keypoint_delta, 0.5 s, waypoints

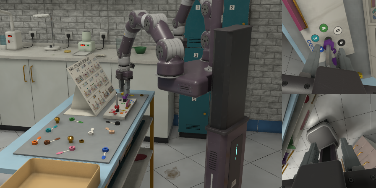R 223 453 2069, 0 100 1, 87 0 49, 48. L -102 601 1919, -1 100 0, -75 -1 67, 36. Base. Camera 698, 0 31 95, 100 1 0

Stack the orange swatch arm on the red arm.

R501500500500500500500500500 L457440440494500503491500487 B500500500
